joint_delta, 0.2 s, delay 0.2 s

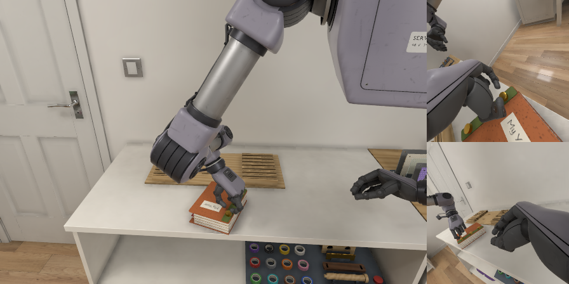R joints -35 -5 117 71 -66 -31, 212 -17 194, -19 83 -53, 92 34 20, 4, tips 15 37 125, 21 57 125, 5 57 125, -12 57 122, -30 58 110. L joints -22 30 99 64 -87 -110, 195 341 75, 1 0 -100, 33 94 0, 11, tips 16 -27 109, 22 -61 109, 5 -45 62, -12 -43 56, -28 -40 51. Torso joints 753. Base. Camera -503 195 690, 85 24 -46, 26 -97 -2

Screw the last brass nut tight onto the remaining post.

Rt500500500i500500500m500499500r500500500l500500500 L416591679561525636523t499515503i502482501m500501510r500503509l500502507 B500500500
